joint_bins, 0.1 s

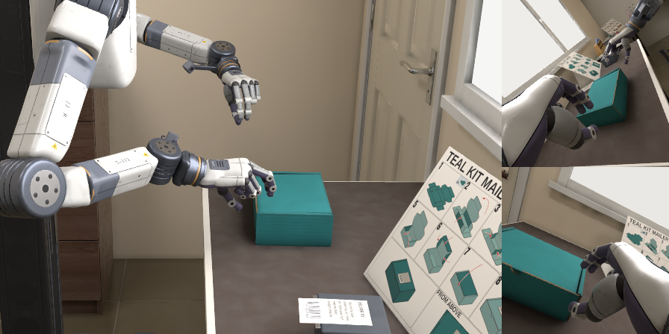R joints -21 40 -39 128 -52 -43 90, 379 -130 107, 52 25 -81, 85 -6 53, 58, tips 15 11 125, 24 83 125, 6 84 125, -9 40 66, -21 39 60. L joints -18 65 -6 111 -48 49 90, 378 242 169, 16 -51 -85, -25 81 -53, 26, tips 15 -26 124, 24 -67 126, 7 -67 125, -10 -40 66, -21 -39 59. Torso joints 767. Base. Camera 240 -1583 720, 9 93 -35, 100 -8 3

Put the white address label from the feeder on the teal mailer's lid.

120 128 132 129 106 128 138 148 128 130 128 128 126 128 128 127 128 128 128 128 128 128 128 128 128 128 128 128 128 128 67 128 128 128 128 128 128 128 128 128 128 128 128 128 128 128 128 128 128 128
